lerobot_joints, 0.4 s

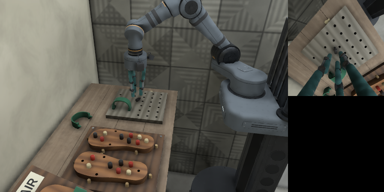R joints 55 -71 35 87 -19 67 -92, 545 -12 61, 0 -1 -100, -100 0 0, 30. Torso joints 694. Camera 340 926 648, 15 -83 -54, -98 -17 0
{"j1.pos": 54.7, "j2.pos": -71.3, "j3.pos": 35.2, "j4.pos": 87.2, "j5.pos": -18.9, "j6.pos": 67.4, "j7.pos": -91.7, "grip.pos": 24, "t1.pos": 694.0}

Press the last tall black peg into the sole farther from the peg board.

{"j1.pos": 55.5, "j2.pos": -72.4, "j3.pos": 37.6, "j4.pos": 88.5, "j5.pos": -17.4, "j6.pos": 62.9, "j7.pos": -92.9, "grip.pos": 24, "t1.pos": 693.9}
